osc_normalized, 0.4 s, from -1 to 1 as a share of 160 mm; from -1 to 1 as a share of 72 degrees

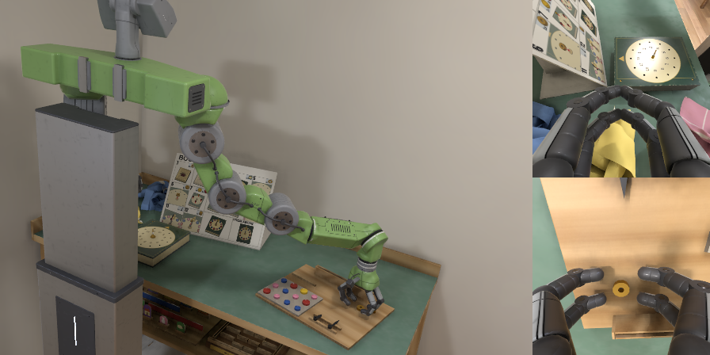R 416 -605 823, 0 1 -100, 25 97 0, 39, tips 18 -27 131, 18 27 131, -18 28 131, -18 -28 131. L 458 334 940, -2 -71 -71, -100 2 0, 0, tips 18 3 146, 18 -6 146, -18 -5 146, -18 5 146. Base. Camera -1028 -926 1816, 84 40 -37, 46 -88 9

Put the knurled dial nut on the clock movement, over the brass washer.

[-0.007, -0.001, -0.074, 0.000, 0.000, 0.000, 0.69, 0.000, 0.075, 0.000, 0.000, -0.067, -0.002, 0.000, -0.074, 0.003, 0.000, 0.081, 0.003, 0.000, 0.000, 0.000, 0.000, 0.000, 0.000, 1.00, 0.000, 0.000, 0.000, 0.000, 0.000, 0.000, 0.000, 0.000, 0.000, 0.000, 0.000, 0.000, 0.000, 0.000, 0.000]
